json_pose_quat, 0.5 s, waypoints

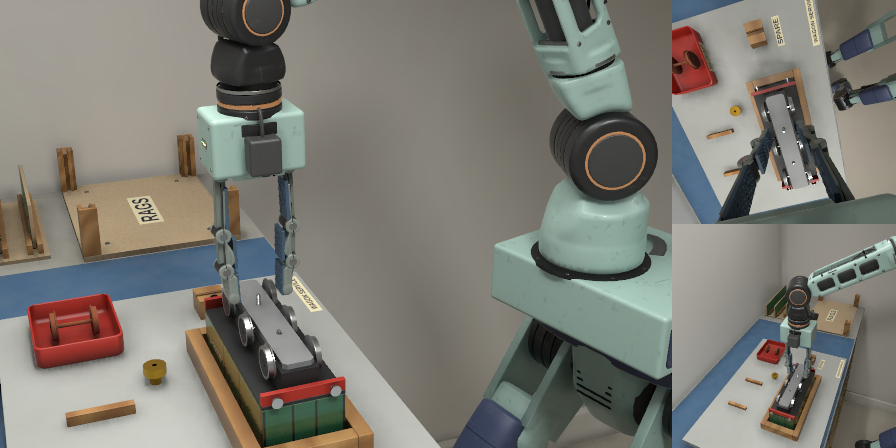R 480 -76 149, -1 0 -100, -97 26 1, 44. Base. Camera 938 696 568, -55 -75 -37, -81 59 0
{"arm": {"position": [0.480, -0.076, 0.149], "rotation": [0.004, 0.610, -0.792, -0.002], "gripper": 0.044}, "base": [0.000, 0.000, 0.000]}

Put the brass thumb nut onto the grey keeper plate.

{"arm": {"position": [0.519, -0.106, 0.179], "rotation": [0.004, 0.692, -0.722, -0.003]}}
